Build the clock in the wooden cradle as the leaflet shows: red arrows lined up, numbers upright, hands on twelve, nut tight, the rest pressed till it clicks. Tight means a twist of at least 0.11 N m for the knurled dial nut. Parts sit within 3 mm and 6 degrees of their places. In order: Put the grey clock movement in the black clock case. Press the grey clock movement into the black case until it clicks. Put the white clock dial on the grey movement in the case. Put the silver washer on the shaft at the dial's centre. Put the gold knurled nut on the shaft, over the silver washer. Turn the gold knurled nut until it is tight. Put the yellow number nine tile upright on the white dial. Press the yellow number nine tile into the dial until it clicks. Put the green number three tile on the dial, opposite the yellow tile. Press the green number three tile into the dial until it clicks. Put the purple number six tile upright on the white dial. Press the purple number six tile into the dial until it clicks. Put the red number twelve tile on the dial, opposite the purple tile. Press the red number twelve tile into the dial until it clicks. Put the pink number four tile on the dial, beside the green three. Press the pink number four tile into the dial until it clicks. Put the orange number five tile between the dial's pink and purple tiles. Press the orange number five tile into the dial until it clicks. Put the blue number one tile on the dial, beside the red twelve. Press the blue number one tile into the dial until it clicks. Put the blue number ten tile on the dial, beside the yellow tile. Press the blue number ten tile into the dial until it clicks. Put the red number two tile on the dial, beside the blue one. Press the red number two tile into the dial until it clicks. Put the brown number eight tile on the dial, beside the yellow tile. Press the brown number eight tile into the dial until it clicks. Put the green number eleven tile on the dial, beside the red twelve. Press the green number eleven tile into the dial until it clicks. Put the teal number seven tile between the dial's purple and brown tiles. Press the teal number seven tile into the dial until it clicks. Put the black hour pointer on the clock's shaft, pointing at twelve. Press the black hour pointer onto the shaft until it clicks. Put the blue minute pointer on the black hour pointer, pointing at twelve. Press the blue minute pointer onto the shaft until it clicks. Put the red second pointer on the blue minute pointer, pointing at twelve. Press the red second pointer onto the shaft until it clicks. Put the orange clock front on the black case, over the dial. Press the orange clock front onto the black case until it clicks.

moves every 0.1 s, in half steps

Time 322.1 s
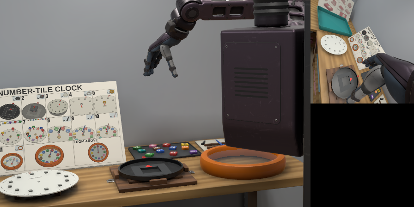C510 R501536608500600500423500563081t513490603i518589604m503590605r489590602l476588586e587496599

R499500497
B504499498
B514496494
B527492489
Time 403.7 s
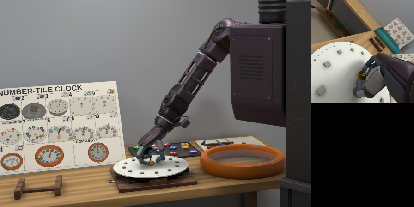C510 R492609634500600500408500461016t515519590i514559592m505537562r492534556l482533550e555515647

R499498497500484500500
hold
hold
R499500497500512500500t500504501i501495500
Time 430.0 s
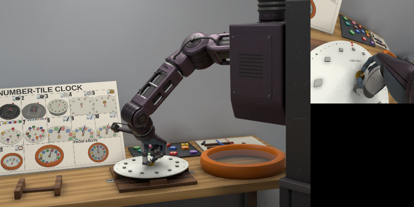C510 R492609634500600500545499589010t517523590i516554592m506538552r492535547l482535543e531523628

R498502499499394502500t499496501
R498500499499392502500
R499498497498390499500t499500500i499501500m500499504r500498502l500500501
R498500496498392499500i498501500m500498506r500499505l500498504
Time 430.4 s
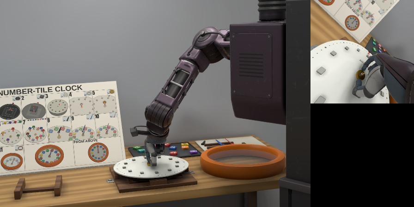C510 R492610635501600500471500596016t515519591i516559592m506537553r492535547l482535543e541520638

R497500498499392502500m500499507l500499503
R498498499499392502500t499500500m500500505r500500503l501498503
R500498500499392502500m500501504r500500502l501499503
R498498499499392502500e584530550
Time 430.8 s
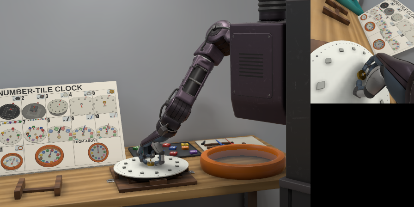C510 R492610634500600500412500547016t514519591i515559592m506536561r492534552l482532547e552516646

R498500499499392502500r500500502e570532539
R497498501499398502500l500500501
R496496500501426503500r500500502l500500501
R494496499500460500500i500499499
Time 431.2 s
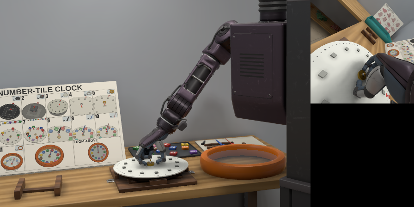C510 R492610634500600500401500486016t514519591i514560592m506537562r492534554l482532549e557516649

R498498499500476500500
R499498497499480502500e495498497
R501500498499480502500e505508503
R501500498501480498500
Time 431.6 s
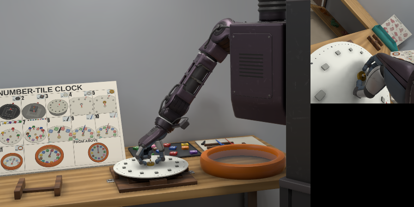C510 R491610634499600499406499466016t514519591i514559591m506537562r492534555l482532550e555515648

R501500498501478498500e505510503
R499498497500480500500
R501500498500488500500
hold
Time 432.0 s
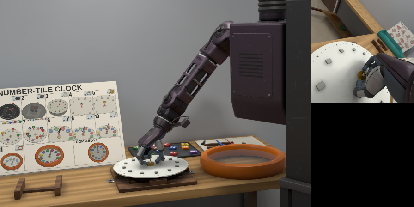C510 R491610635500600500411500454016t514519591i514559591m506537562r492534555l482532550e555517648

R499500497500498500500
hold
hold
R499498497500510500500t500505500i500495501
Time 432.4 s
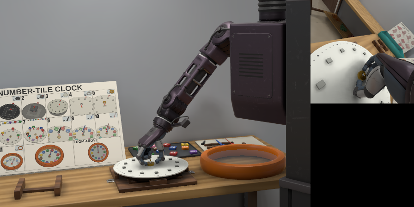C510 R491610634500600499412500453016t514519591i514559591m506537562r492534555l482532550e555517648

R499498497500526500500
R498498496502560501500i500495500
R498498499502590501500i500501499e492484495
R500498500500606500500t500499499i500497499e505506503
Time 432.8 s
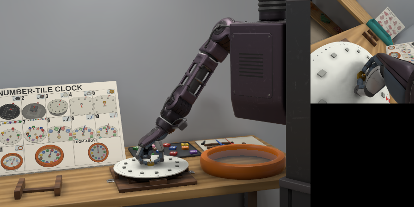C510 R491609634499600500400499490010t514523591i514555592m506537562r492534555l482532550e555514647

R503502499501606498500t501503498i501494498m500500499r500500499l500501499e518548513
R504504498501608498500t501502498i501495498m500500498r500500498e522580514
R506502499499608497500t501504499i501496499m500500497l500501498e501580498
R506502499499608497500i501495499r500500498
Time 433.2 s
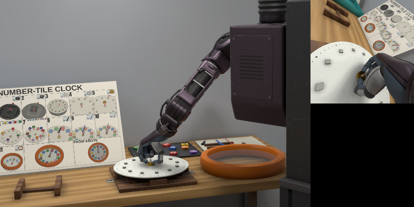C510 R491609635499600500416499554010t514523590i515555591m506537561r492534554l482533549e557526649

R504504498501608498500t500502499e447536464
R503504495501610498500t500503499m500500499e427508451
R501504494500608500500m500500499r500501499l500500499e417486441
R501504494500610500500t500504499r500501498e411470428
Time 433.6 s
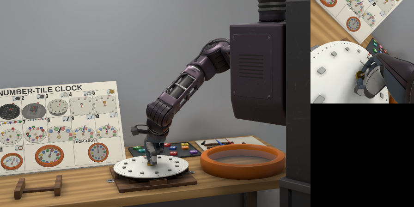C510 R492609635500600500487500599009t514523590i515554591m506537558r492534552l482533547e544528640

R500504496501608498500i500494498m500500499l500500499e419474423
R500504496501602498500t501505498m500500498e434484428
R500504496502586501500e451492439
R499502497501554503500t500506497i501493497r499500499l500501499
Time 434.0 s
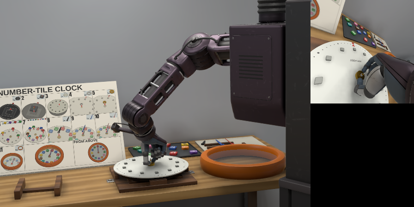C510 R492609634500600500554500584009t515523590i515554591m506537557r492535551l482533546e530524626

hold
Rt501509496i502490496m500500499r500500498l500501498
hold
Rt501510496i502489496m500501498r500501498
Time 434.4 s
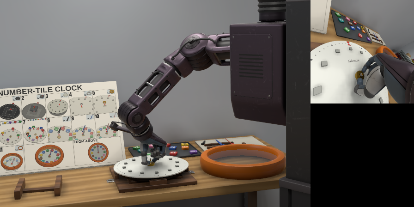C510 R492609634500600500562500579009t515523590i515554591m506537556r492535549l481535544e529524625

R500504500500494500500t500505498i500494498m500500499r500501500
R500504500500484500500t499500500i499500500m500500501r500500501l500500501
R500504500498458499500t499498500i499502500e515498521
R500504500498424499500t499496501i500504500e537504547
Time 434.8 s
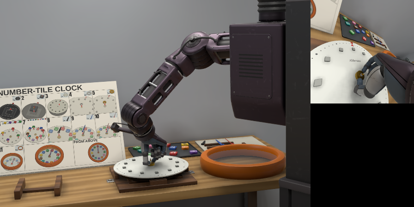C510 R492609634501600500545499589011t514522591i515554591m506537556r492535549l481535545e530523626

R500504500499400502500t499496500e552500561
R497500501499392502500
R498498499499390502500t500500499i499502500m500499502r500500502l500500501
R499500494499392502500m500499504
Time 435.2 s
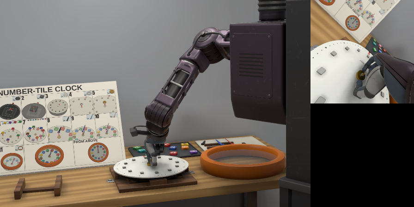C510 R492610635500600500471500596015t514519590i514558591m506536557r492535550l481535546e540521637

R499500497499392502500m500500505l501498503
R498498499500392500500r500500502
R498498499500392500500l501499502
R498498499499392502500m500500501r500500502l500500501
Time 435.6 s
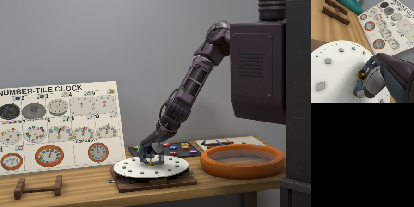C510 R492610634501600500412500548015t514520590i514559591m506537561r492535553l482533548e550516645

R498498499499392502500l500500502
R498500499499392502500r500500501e545518526
R497498501499412502500r500499501
R494496501500442504500
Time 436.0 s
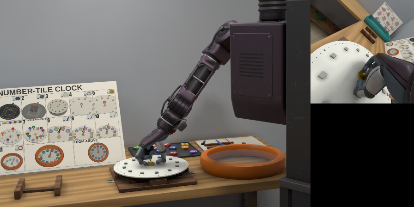C510 R492610635500600500402500482015t514520590i514559591m506537562r492535554l482533550e557517649

R497496498502464501500r500499501
R496498495500474500500
R499498497500476500500e500504500
R503500499500478500500r500500501
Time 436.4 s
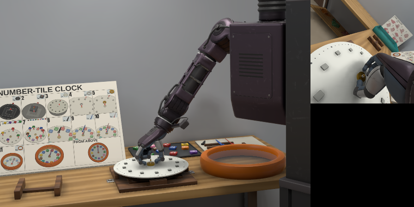C510 R491610634499600500406499466015t514520590i514559591m506537562r492534555l482533550e554515647

R504500500501476498500
R502500501501478498500
R498498496500488500500
hold
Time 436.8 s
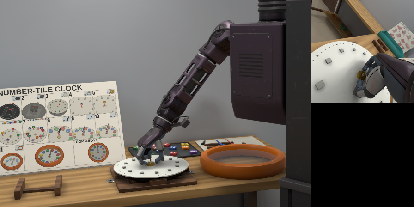C510 R491610635500600500411500453015t514520590i514559591m506537562r492534556l482533550e555517648

hold
R501500498500510500500t500502500i500498500
R499500497500526500500t501505500i501495500
R499500497500558500500
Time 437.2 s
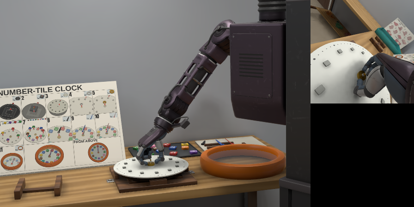C510 R491610635500600499408500461013t514521590i514557591m506537562r492534556l482533550e555516648

R499498497500590500500i500501500
R500498500502606501500t500499500i500499500e502502501
R501500498503606499500t500502499i500495498r500500499l500500499e509540508
R502502497501608498500i501495498m500500498r500500498l500500498e520576513
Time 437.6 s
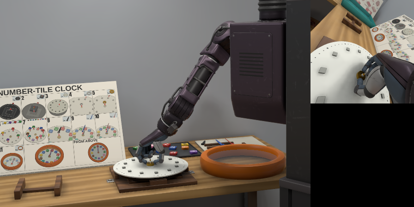C510 R491609635499600500407499537010t514523590i514555591m506537562r492534555l482533550e556517648

R504502498499608497500i501495499r500500497
R506504499499608497500t501504499m500500497l501500498
R504504498501608498500e449540465
R502504497501608498500r500501499l500501499e434522454
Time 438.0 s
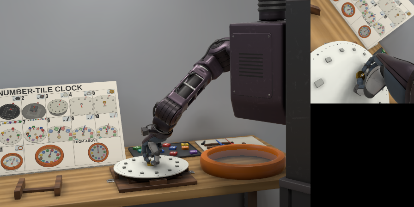C510 R491609635500600500459500591010t515523590i515555591m506537559r492534553l482533547e551529645

R502504497500608500500e421494441
R503504495502610501500m500500499e413474429
R502504497503608499500t499503499e420470424
R502504497501600498500e434482428
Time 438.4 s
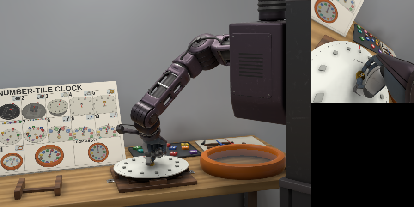C510 R492609634500600500524500597010t516523590i515555591m506537558r492535552l482534547e536525632

R502502497500588500500e449490438
R502502497500554500500
hold
hold
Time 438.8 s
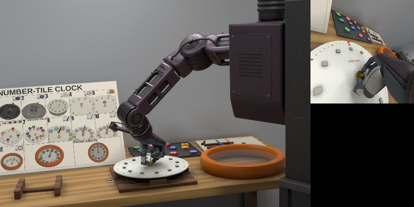C510 R492609634501600500562500579010t516523590i515554591m506537558r492535552l482534547e529524624

R501504498501500503500
hold
hold
hold
R501504498500488500500t499502499i500498499
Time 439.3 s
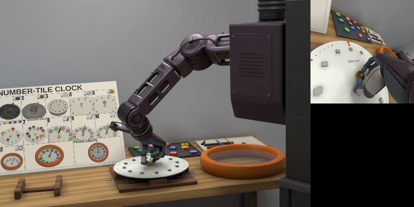C510 R492609634500600500562500579010t516523590i515554591m506537558r492535552l482534547e529524624

R501504498500470500500t501500500i500499500e513502517
R503504499498434499500t500498500i500502500e531502541
R500504500499402502500t499496500i500504500e548500559
R497502501499390502500
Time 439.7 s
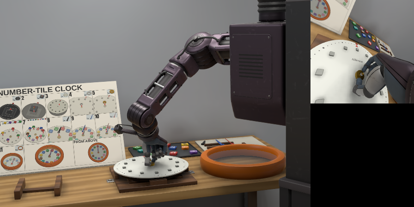C510 R492610635501600500525500597013t516521590i515556591m506537558r492535552l482534547e534524631

R497500498499402502500t499499500m500500501e542482545
R499498497500440500500i499501500m500500502r500500502l500500501
Rt499500500m500500503l500499502
Rt499500500m500500503
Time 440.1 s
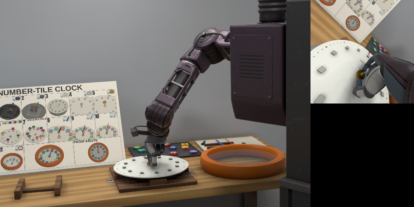C510 R492610634500600500479500598015t515520590i514559591m506536560r492535553l482534548e540521637

Rr500500501l501499502
Rm500500502
Rr500499501
hold
R500500500
hold
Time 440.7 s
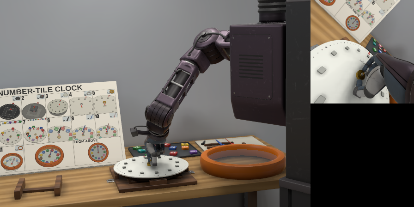C510 R492610635500600500479500598015t514520590i514559591m506536562r492534555l483532550e540521637

hold
hold
R501498498500512500500t500505500i500495500
R499498497500528500500
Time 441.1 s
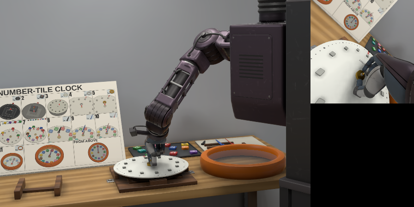C510 R492610635500600500485500599012t514522590i514556591m506536562r492534555l483532550e540521637

R499500497500564500500
R499500497502596501500t500498500i500499500e458518455
R500500496500606500500t501503498i501496498m500500499l500500499e444504439
R499498494501594498500t501507497i501492496m500500497r500500498l500500498e448496436
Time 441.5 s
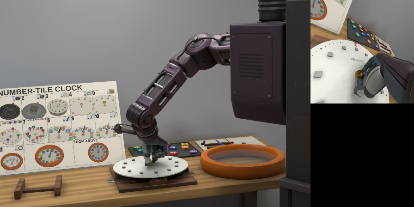C510 R492610635500600500547500588010t514523590i515554591m506536562r492534555l482533549e533524630

R499498497501560498500t501511496i502490495
Rm500500497r500500497l501500498e489500484
Ri502491497m500500497l501500498
Rt502508497r500500498
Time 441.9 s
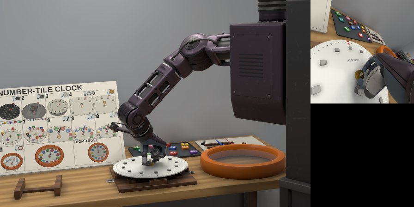C510 R492610634500600500562500579009t514523590i515553591m506537558r492534552l483533547e529524624

R500500500t502510496i501490496m500500497r500500498l500500498
R500500500500494500500t500505498i500495498m500500499r500500499l500500499
R500500500500482500500t500500499i500500499m500500501r500500501l500500501
R502502501500454500500t499498500i500502500m500500502e522496528
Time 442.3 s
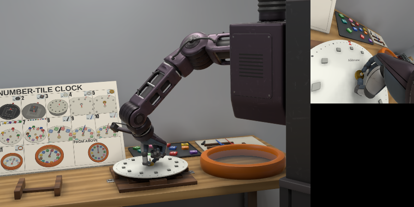C510 R492610634500600500557500582009t514523591i515553591m506537557r492533551l483533546e529523625

R502502501500418500500t499496501i500504500e547508558
R500502500499398502500t499497500
R498500499499394502500
R499496497500422500500i500502500m500500502r500500501l500500501e534482536
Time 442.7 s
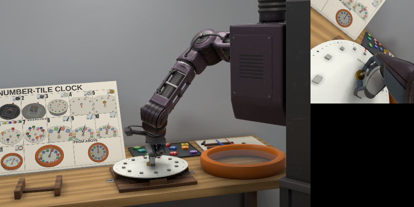C510 R492610635500600500489500599015t513520590i515557591m506537558r492534552l483533547e538522635

R500498496500460500500t501500500m500500503r500500502
Ri499501500m500500503l500500502
hold
Rm500500502r499500502
R499500497500502500500t501505500i501495500l500500501
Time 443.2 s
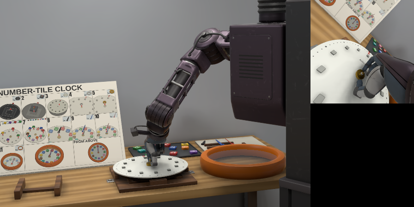C510 R492610635500600500479500598015t514520591i514558591m506536562r492534554l482533549e541521638

R500500496500512500500
R500498496500530500500
R500498496500566500500t500502500i499501500
R501500498500596500500t500501498i500496498m500500499r500500499e456516453
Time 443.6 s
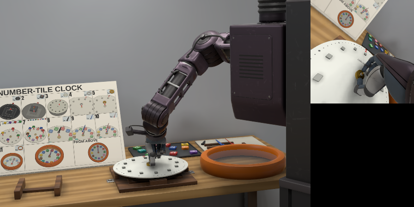C510 R492610635500600499502501600010t514523591i515555592m506536563r491533556l482533550e539524636

R500500496501606498500t501506497i501492497m500500497r500500498l500500498e445500437
R498498496503596499500t501510496i502488495r500500497l501500498e448496436
R499500497503560499500t502510496i502491496m500500497e471500460
Rt502512495i502489495m500500497r500500498l501501498
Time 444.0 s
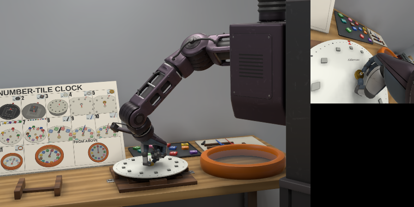C510 R492610634500600500560500580009t513523590i515553591m506536560r491533553l482533548e529524625

R500500500r500500498
R499500502500500500500m500500497r500500498l500500498
hold
Rt503512495m500500497r500500498l500500498
